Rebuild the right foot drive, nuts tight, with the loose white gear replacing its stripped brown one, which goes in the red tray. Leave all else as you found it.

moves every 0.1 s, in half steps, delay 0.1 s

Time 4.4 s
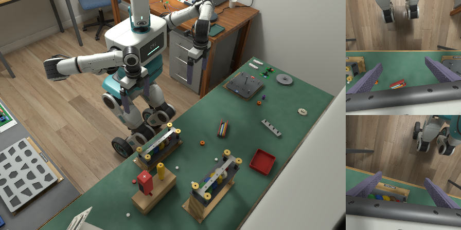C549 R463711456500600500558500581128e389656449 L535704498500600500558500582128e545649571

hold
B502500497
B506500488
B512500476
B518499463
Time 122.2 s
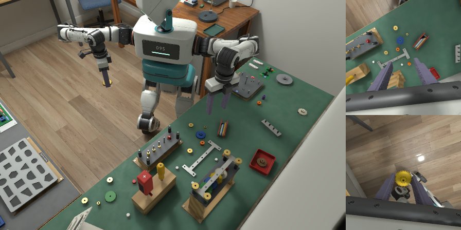C549 R417722502500600500467500594050e364677550 L550694431500600500588500547064e588654490

hold
L514504502500488500500
L533510504500476500500
L555516505500472500500
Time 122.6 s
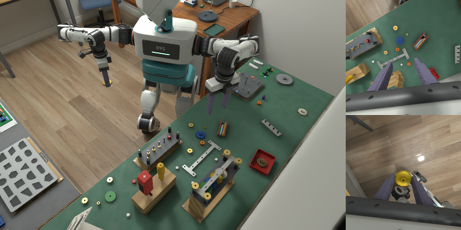C549 R417722503500600500467500594050e364677550 L551694432500600500587500550064e589654491

L571522505500472500500
L588528506500472500500
L598530509500472500500
L604532510502472500500
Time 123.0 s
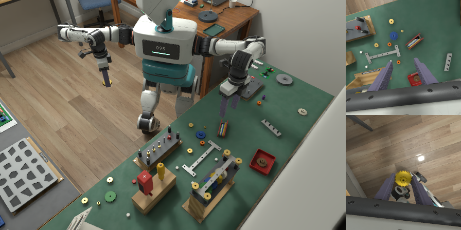C549 R417722503500600500467500594050e364677550 L566699433500600500574500567064e598659495

L604532508502472500500e545526532
L604532508500472500500e543524533
L604532508500472498500
L604532510500472498500
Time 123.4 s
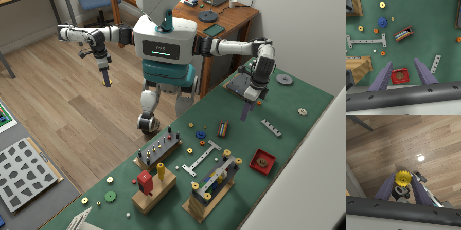C549 R417722503500600500467500594050e364677550 L589706435499600500558500581064e609665502

L605534512500470500500
L603534516500472500500
L602532523500472498500
L599532529500472498500
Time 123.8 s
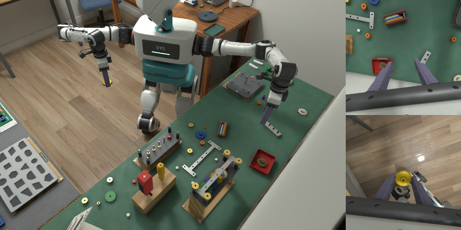C549 R417722503500600500467500594050e364677550 L612713438499600500539500592064e616672508

L598532535500472498500
L596534542500472498500
L591532546500472498500
L588532553500472500500
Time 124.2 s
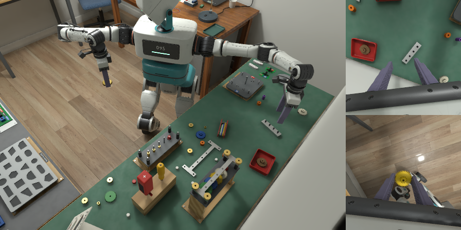C549 R417722503500600500467500594050e364677550 L633720446500600500519500598064e622680515

L587532559500472500500
L587534561502472498500
L585532561502472498500
L585532561502472498500
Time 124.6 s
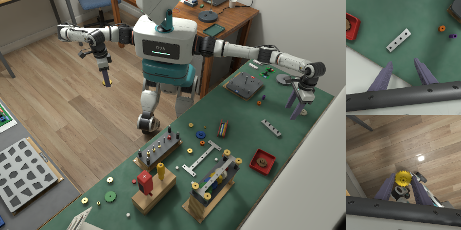C549 R417722503500600500467500594050e364677550 L652728458499600500498500600064e626689523

L585532561500472498500
L580530558500472498500
L576528554502472500500
L567526547502472498500
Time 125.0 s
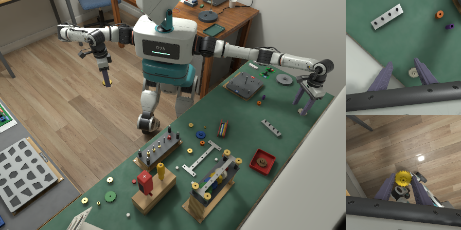C549 R417722503500600500467500594050e364677550 L670735472499600499476500597064e627695527

L560524540502472498500
L546528530500472498500
L533530520500472498500
L520532511502472498500
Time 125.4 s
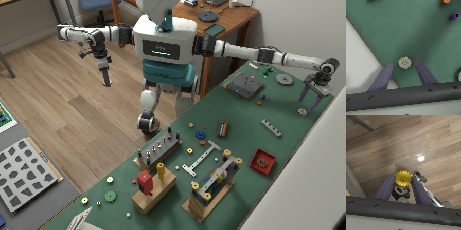C549 R417722503500600500467500594050e364677550 L682741481499600500456500590064e627694527

L509528505502474498500
L502516500500484498500
hold
hold
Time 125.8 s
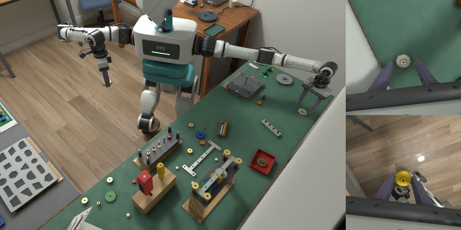C549 R417722503500600500467500594050e364677550 L685746483500600500441500581064e628695528

hold
hold
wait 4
L502512502500494500500
L504524503500490500500
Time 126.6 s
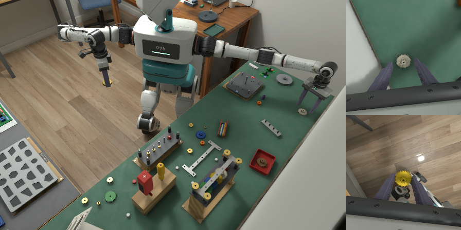C549 R417722503500600500467500594050e364677550 L685746482500600500441500580064e628696528

L504532503500492500500e498516502
L504532501498494500500
L502528500
L500520500500500500500
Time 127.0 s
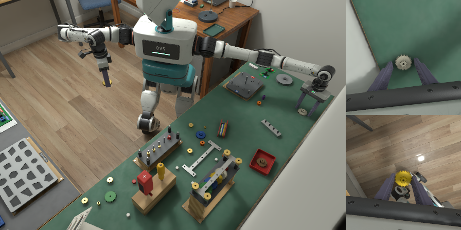C549 R417722503500600500467500594050e364677550 L686753483500600500436500577064e628698529

hold
L500502500
L500500500
hold
L500500500500500500460
L500500500500500500460
L500500500500500500460
hold
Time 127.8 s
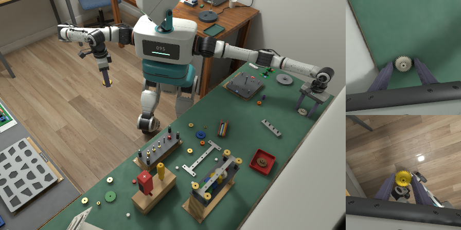C549 R417722503500600500467500594050e364677550 L686755483500600500436500577064e628699530

hold
L500500500500500500460
L500500500500500500490
L500500500500500500490
L500500500500500500490
hold
L500498500
L500486500
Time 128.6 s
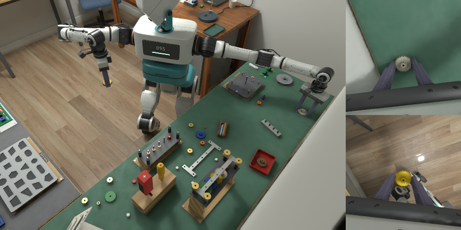C549 R417722503500600500467500594050e364677550 L686755483500600500436500577049e628699530

L500470500
L496450503
L494440503
L488450502
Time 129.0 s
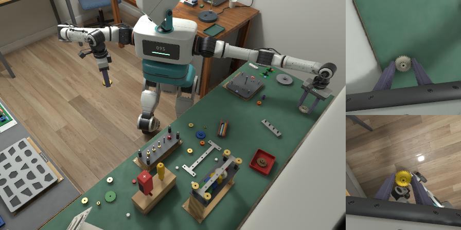C549 R417722503500600500467500594050e364677550 L685747483500600499436501577049e628697529

L484468504
L485478506
L482478504
L482478504
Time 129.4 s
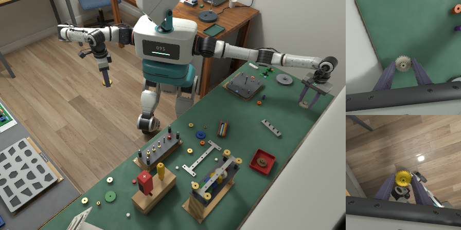C549 R417722503500600500467500594050e364677550 L682740484500600500436501577049e628697530

L482478504e504500512
Re500500500 L482480504e504490518
Re500500500 L482484504e505486524
Re500500500 L482486504e505484526
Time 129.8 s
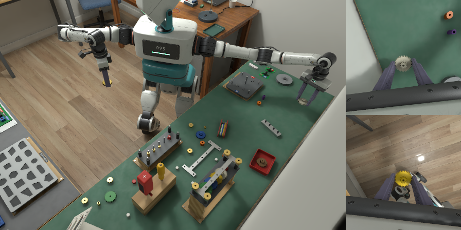C549 R417722503500600500467500594050e364677550 L678735485500600500436500577049e629698532

L483486506e505488524
L483486506e505490522
L482486504e505490520
Re500500502 L482488504e502488518
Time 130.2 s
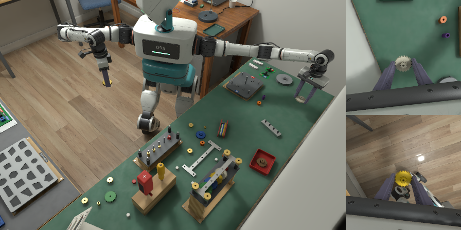C549 R417721503500600500467500594050e364677550 L675732486501600500436500577049e629695538

L482488504e500488516
L483486506e500490514
Re500500500 L474480505e501484524
L449462509e501466536
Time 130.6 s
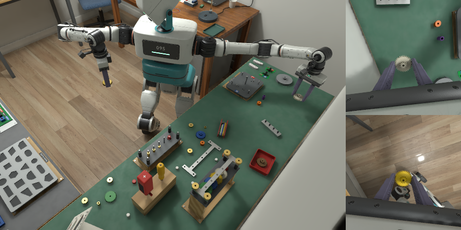C549 R417722503500600500467500594050e364677550 L671729487500600500436500577049e630693542

L427444510e498454545
L418438505e493446541
L417438497e491444525
L418440491e489444512
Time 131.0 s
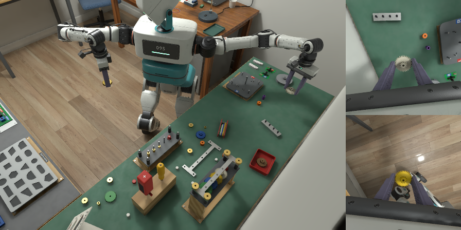C549 R417722503500600500467500594050e364677550 L655717488501600500436501577049e629684550

L421440486e486444504
L427444482e484438498
L435450479e478432499
L442456477e475432495
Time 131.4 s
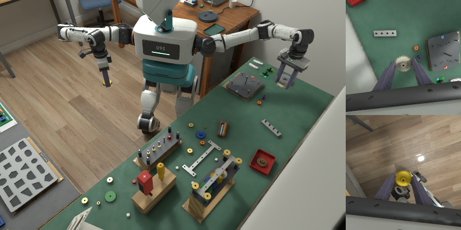C549 R417721503500600500467500594050e364677550 L639705485501600501436500577049e626671552

L449460479e473438496
L457466482e473446496
L466472486e475456497
L474478489e479466497
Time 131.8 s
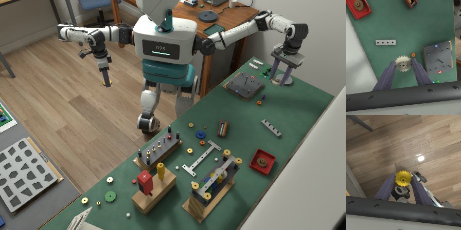C549 R417722503500600500467500594050e364677550 L628697481501600500436500577049e620657550

L483486492e486476498
L491494495
hold
L500500500
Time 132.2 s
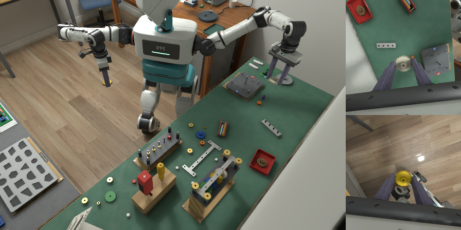C549 R417722503500600500467500594050e364677550 L625694479500600500436500577049e617651550

hold
B502500498
B510500491
B523500478
B537499465
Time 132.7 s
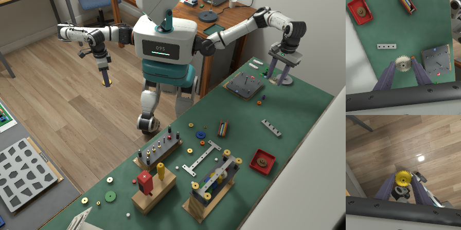C549 R416721502500600499468500595050e363677550 L624694477500600499437500577049e617651547

R498502498 L497502494 B548498454
B556497446
B560497441
L498500498 B560497441
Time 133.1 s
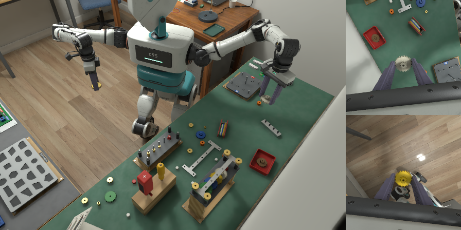C549 R402721495500600500481500598050e355677549 L604694442500600500447500585049e606651513

B557497444
B551497451
L500498502 B541498460
B528499472
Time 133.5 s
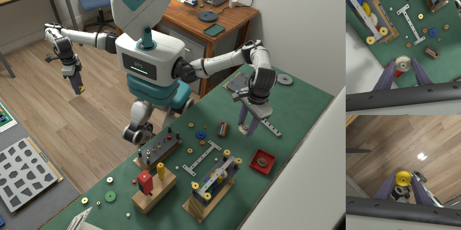C549 R382722488500600500497500600050e345677550 L572694402500600500463500593049e587651471

L504498503 B514500486
R502498500 L507498505 B503500499
R502498500 B499500511
B499500523
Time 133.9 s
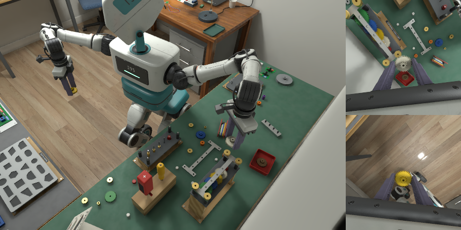C549 R375722486500600500502500600050e342677550 L561694391500600500467500595049e579651459

B500500534
B500500543
R502500500 L502500502 B500500552
R502500498 B500500560
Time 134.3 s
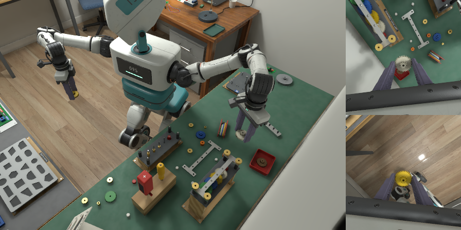C549 R380722477500600500493500600050e341677538 L574694400500600500459500591049e585651470

B501500567
B501500572
B500500576
L502500502 B500500578
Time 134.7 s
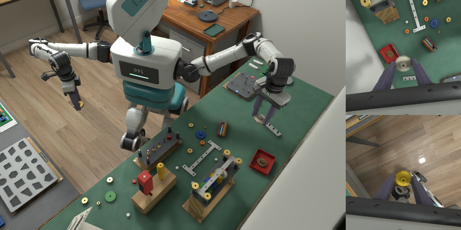C549 R391722459500600500473500596050e341677510 L597694422500600500441500581049e594651493

B500500579
B500500578
B500500575
B500500571
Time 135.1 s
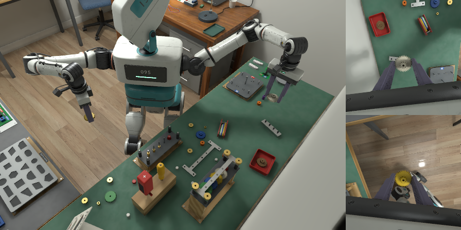C549 R409722441500600500451500587050e348677479 L618694454500600500424500565049e598652522

B500500566
B500500559
L498500498 B500500551
B500500542
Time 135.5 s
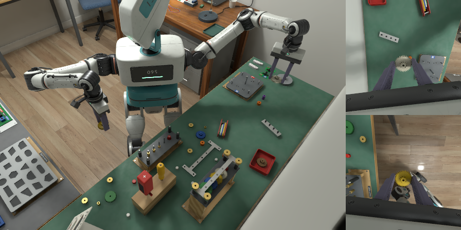C549 R427722430500600500435500576050e360677454 L629694485500600500412500548049e596652547

R498500500 L500500498 B500500532
B500500521
L500500498 B500500510
R498500500
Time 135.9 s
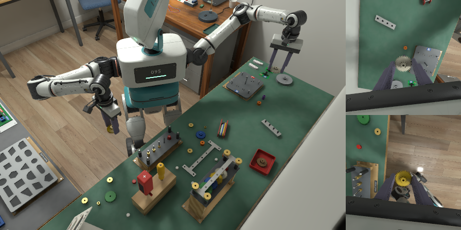C549 R437722425500600500427500569050e368677443 L632694500500600500408500539049e593651559

L500500498
hold
hold
hold
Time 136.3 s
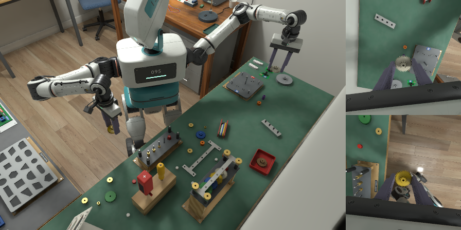C549 R437722425500600500427500568050e368677443 L632694500500600500408500539049e593651559

L500502500
L500508498
L499518496500498500500
L497530494500494500500e511518505
L495542491500494500500e515528506
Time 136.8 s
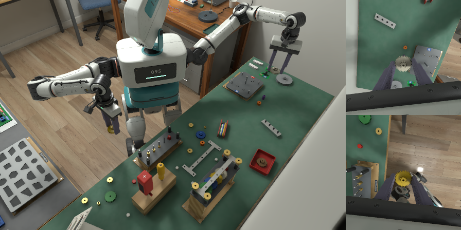C549 R437722425500600500427500568050e368677443 L632697500500600500407500537049e593652560

L492554483500494500500e519534506
L486562474500494500500e524540501
L479564464500494500500e531548494
L474558459e534554485
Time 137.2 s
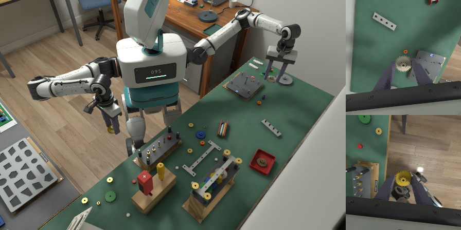C549 R437721425500600500427500568050e368677443 L630709495500600500406500533049e597659561

L472550457e536558479
L470544456e536564471
L470538456e536568465
L468532458e533572459
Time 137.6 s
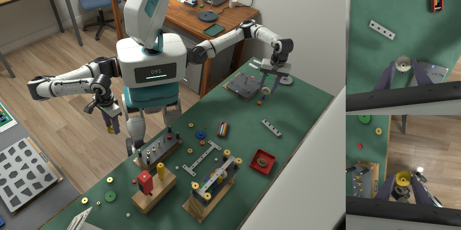C549 R437722425500600500427500568050e368677443 L624720486501600500405500532049e605672557

L464528458500502502500e530574452
L462526455e526570442
L464520456500502500500e519554447
L469514466500504500500e511534458
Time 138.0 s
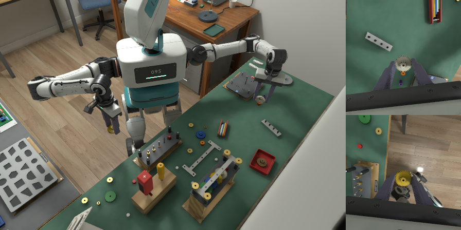C549 R437722425500600500427500568050e368677443 L616726476500600500406500533049e612687546

L474510473e506520471
Re498498502 L479508477e503508477
Re498500502 L462510461500504500500e505508461
Re500500502 L433510436498510500500e505508433
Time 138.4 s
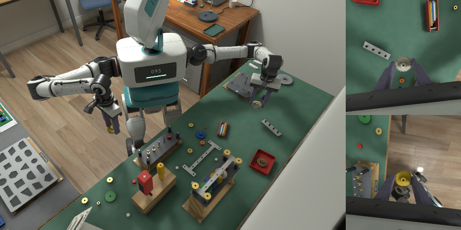C549 R437722425500600500427500568050e368676443 L610728470500600500406500535049e613693538

Re500498502 L406508418500514500500e503504405
L394500415500516500500e497500391
Re502498500 L387492422498516500500e487492391
L384484433498518502500e478480396
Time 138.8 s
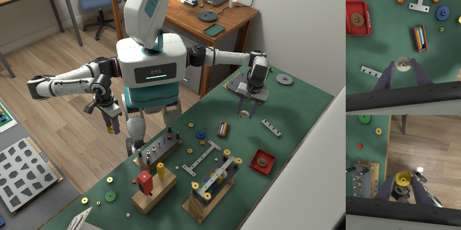C549 R437721425500600500427500568050e368676443 L590729453501600501410500545049e614694519

L381478441498518502500e471464401
L378474450498518502500e466448414
L378472460498520502500e459440421
L381470472498518502500e454438429
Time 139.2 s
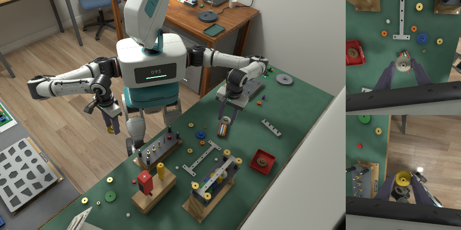C549 R437722425500600500427500568050e368676443 L564724441501600500417501556049e608686497

L387474483500516502500e452434442
L392476492500514502500e451434454
L399480499498512502500e451436464
L410486508498510502500e454442476
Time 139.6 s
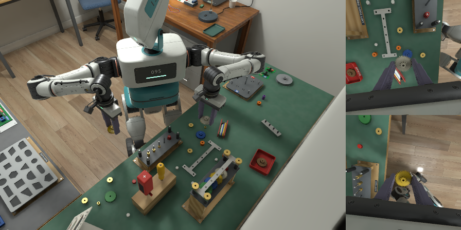C549 R437722425500600500427500568050e368676443 L540719437501600500425501566049e597672484

L425492512500508502500e460448485
L439496514e467454492
L453500514500502502500e473462498
L467502512e482472500
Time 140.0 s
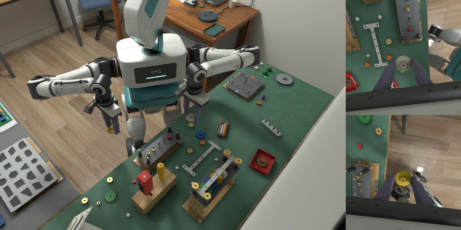C549 R437721425500600500427500568050e368676443 L525717440501600500428500569049e588660480

L479502509e488482502
L489500506e492488503
Le496494503
hold
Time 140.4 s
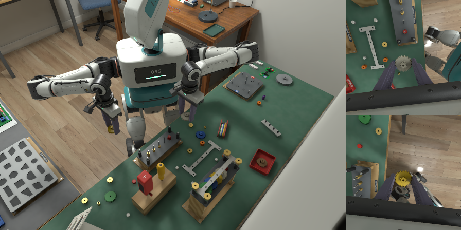C549 R437722425500600500427500568050e368676443 L520717441500600500428500569049e585655480

hold
L488504489
L473506479500498500500
L457508467
